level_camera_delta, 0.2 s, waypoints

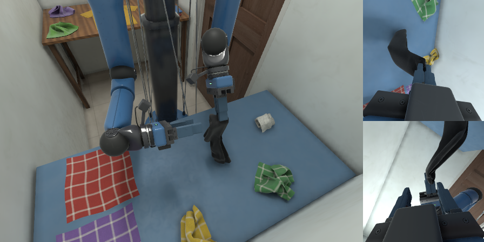R 45 427 308, 95 6 30, -26 67 70, 59. L 140 439 356, 17 76 -63, 19 -65 -73, 5. Base. Camera 1444, 2 79 61, 100 -2 0

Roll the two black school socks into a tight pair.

R519496511497497494500 L514490499494493499495 B500500500
